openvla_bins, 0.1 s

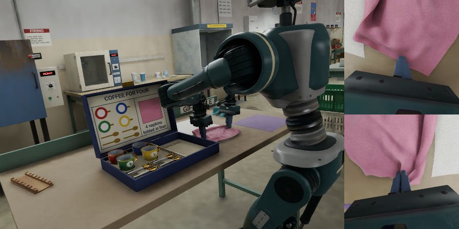R 320 66 1417, -1 99 16, -66 -13 74, 2. L 162 116 1281, 19 93 33, 67 12 -73, 0. Base. Camera 449, -10 -97 -24

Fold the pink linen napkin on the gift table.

128 126 128 128 128 128 0 128 127 128 128 128 128 0 128 128 128
